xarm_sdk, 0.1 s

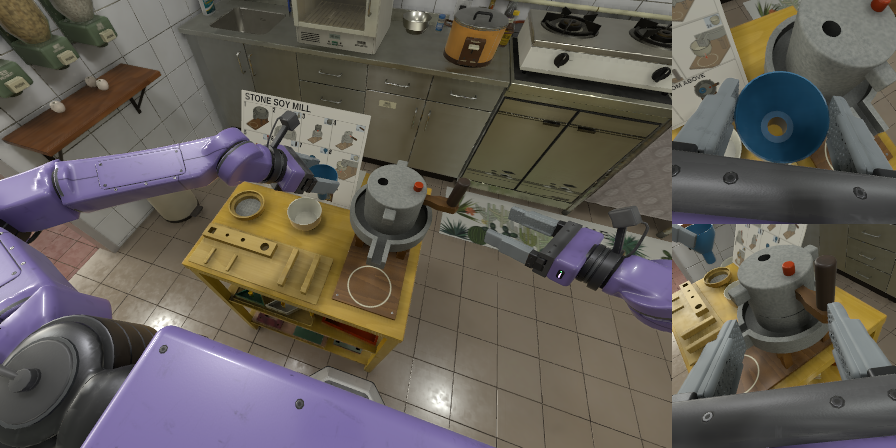R 477 -188 309, 51 80 -31, 84 -54 0, 70. L 515 184 286, 60 -50 -62, -63 -77 0, 73. Base. Head 18 56. Camera 118 22 724, 53 17 -83, 31 -95 0
right.set_servo_cartesian([476.9, -188.1, 309.0, -179.9, -71.8, 57.3])
right.set_gripper_position(633)
left.set_servo_cartesian([514.8, 183.9, 285.8, 179.9, -51.4, -39.2])
left.set_gripper_position(656)
base.move(0.0, 0.0, 0.0)
head.move(18.1, 55.9)

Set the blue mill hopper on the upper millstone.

right.set_servo_cartesian([476.7, -188.1, 309.2, -179.9, -71.8, 57.3])
left.set_servo_cartesian([547.8, 124.7, 328.0, 180.2, -51.6, -35.5])
left.set_gripper_position(615)
head.move(18.0, 55.9)
